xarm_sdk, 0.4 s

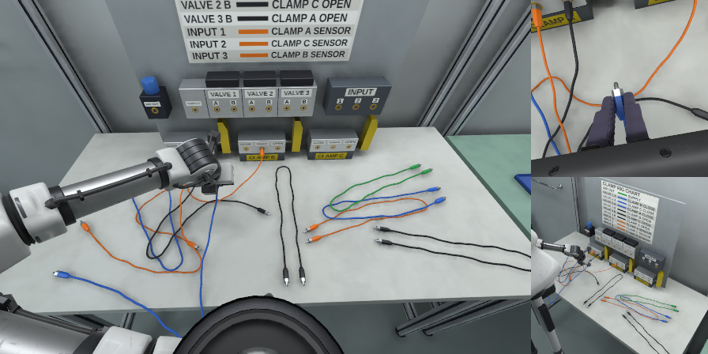R 690 100 99, 50 0 -87, 0 -100 0, 13. Base. Head -4 48. Camera 250 -6 603, 67 -5 -74, -7 -100 0
arm.set_servo_cartesian([690.5, 100.1, 99.1, 179.8, -30.0, 0.1])
arm.set_gripper_position(97)
base.move(0.0, 0.0, 0.0)
head.move(-4.0, 48.0)

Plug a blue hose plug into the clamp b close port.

arm.set_servo_cartesian([689.9, 100.5, 99.8, 179.7, -30.1, 0.1])
arm.set_gripper_position(0)
base.move(20.5, -33.6, -1.9)
